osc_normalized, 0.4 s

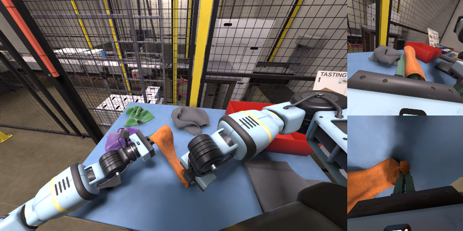R 353 -132 46, 7 4 -100, -92 -39 -8, 4. L 526 -56 146, 43 -90 5, -90 -43 -1, 4. Base. Head -14 40. Camera 196 -21 519, 74 -19 -65, -25 -97 0

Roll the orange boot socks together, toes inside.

[0.010, 0.006, -0.012, -0.010, -0.008, -0.003, 0.96, 0.000, 0.000, 0.000, 0.000, 0.000, 0.000, 0.99, 0.000, 0.000, 0.000, 0.000, 0.000]
